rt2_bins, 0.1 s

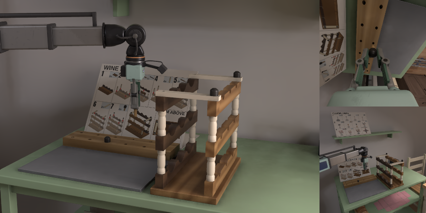R 737 281 987, 0 0 -100, 21 -98 0, 20. Camera 1332 -1122 1336, -33 92 -23, 94 34 1

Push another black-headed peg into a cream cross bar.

0 140 130 142 128 128 129 255
